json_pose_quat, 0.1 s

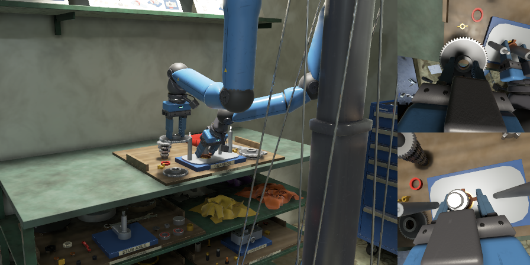R 466 47 57, 61 0 -79, 0 -100 0, 57. L 418 217 164, 10 0 -99, 0 -100 0, 42. Base. Camera -764 936 483, 80 -56 -22, -57 -82 1
{"right": {"position": [0.466, 0.047, 0.057], "rotation": [0.000, -0.946, 0.000, -0.324], "gripper": 0.057}, "left": {"position": [0.418, 0.217, 0.164], "rotation": [0.000, 0.999, 0.001, 0.051], "gripper": 0.042}, "base": [0.000, 0.000, 0.000]}

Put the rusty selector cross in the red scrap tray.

{"right": {"position": [0.465, 0.046, 0.060], "rotation": [0.001, -0.946, 0.000, -0.324], "gripper": 0.047}, "left": {"position": [0.417, 0.216, 0.166], "rotation": [0.001, 0.999, 0.001, 0.051], "gripper": 0.032}}
